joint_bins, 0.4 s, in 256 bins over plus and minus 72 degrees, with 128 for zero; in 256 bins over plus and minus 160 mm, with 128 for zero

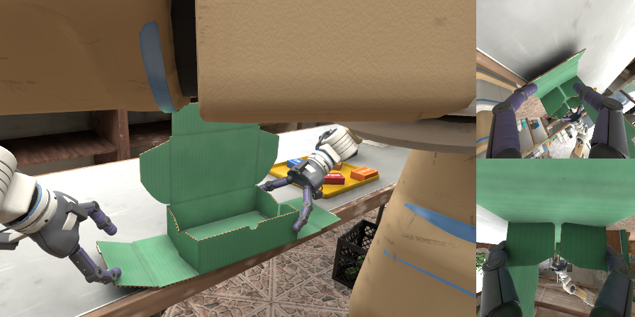R joints 72 37 -106 81 -15 25 -35, 444 -82 839, 9 83 -55, -99 10 -1, 126, tips 0 -80 142, 0 83 140. L joints 88 56 -114 88 -27 23 -76, 463 261 863, 23 -64 -74, 84 -26 48, 59, tips 0 37 146, 0 -38 146. Torso joints 495. Base. Camera -18 402 1183, 73 -60 -32, -63 -78 4

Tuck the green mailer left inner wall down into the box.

128 128 128 128 128 128 128 255 128 128 128 128 128 128 127 127 128 126 129 130 126 115 128 128 128 128 129 128 128 128 128 128
